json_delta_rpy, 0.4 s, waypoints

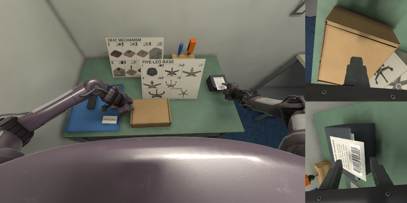R 595 -532 890, 74 1 -67, -67 -1 -75, 49. L 417 109 970, 9 -34 -93, 96 27 0, 0. Base. Camera 121 -4 1632, 45 -1 -89, -3 -100 0

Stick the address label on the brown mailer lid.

{"right": {"position": {"x": 1.4, "y": -0.5, "z": -1.2}, "rotation": {"roll": 0.0, "pitch": 0.0, "yaw": 0.4}, "grip": 0.08}, "left": {"position": {"x": -0.6, "y": 0.1, "z": 0.1}, "rotation": {"roll": 0.0, "pitch": 0.1, "yaw": -0.1}}, "base": {"forward": -0.1, "left": -0.2, "turn_left": 0.0}}
